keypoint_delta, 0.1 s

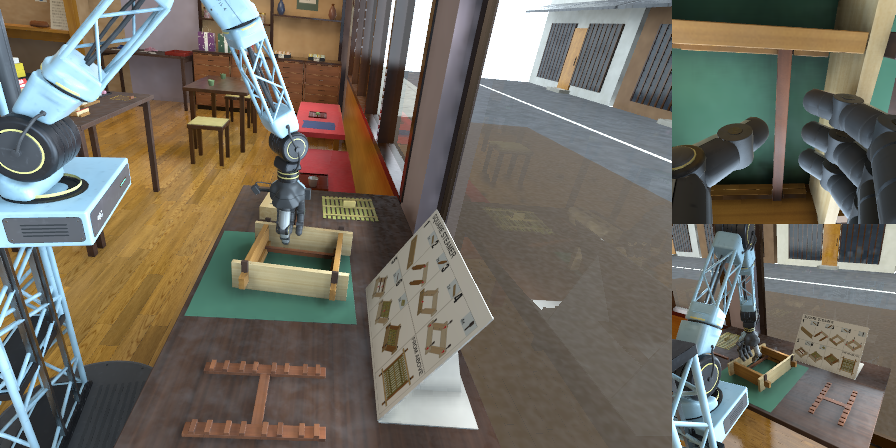R -95 571 1057, 2 100 7, 8 -7 99, 28, tips 0 -26 175, 30 24 177, 0 26 177, -30 26 177. Camera 663, 4 45 89, 100 -9 0

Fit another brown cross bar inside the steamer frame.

R499457513500500505504501496t500501501i500499501m500497501r500497501
